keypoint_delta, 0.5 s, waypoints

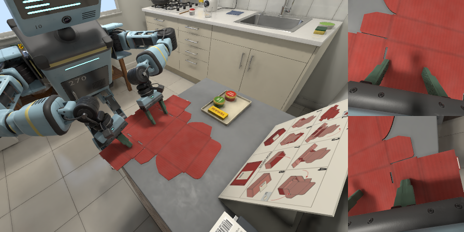R -213 514 374, 43 90 -4, -61 26 -75, 0. L -97 514 526, 34 90 -28, -63 0 -78, 75. Base. Camera 532, -4 70 72, 100 5 0

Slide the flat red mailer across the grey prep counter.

R451505554500499491490502489 L473504537478502498502501488 B500500500
